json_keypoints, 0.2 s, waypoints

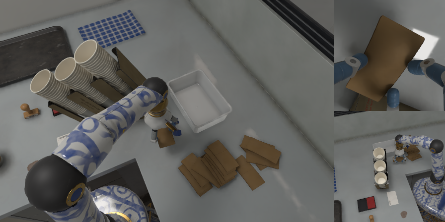R 436 -39 90, 0 0 -100, -57 82 0, 55, tips 0 -40 147, 25 21 145, -26 21 145. Base. Camera 114 -208 831, 48 20 -86, 35 -94 -3
{"arm": {"points": [436.0, -38.5, 210.4, 457.5, -69.9, 90.5, 414.7, -8.2, 90.2], "thumb": [0.0, -40.4, 147.2], "index": [25.2, 21.3, 145.2], "middle": [-25.5, 21.4, 144.9]}, "base": [0.0, 0.0, 0.000]}

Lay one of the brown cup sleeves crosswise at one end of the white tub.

{"arm": {"points": [495.8, -82.3, 246.7, 498.7, -111.0, 126.3, 495.3, -50.2, 127.1], "thumb": [0.0, -26.7, 144.1], "index": [19.6, 11.0, 142.4], "middle": [-20.9, 11.4, 143.0]}, "base": [0.0, 0.0, -0.001]}
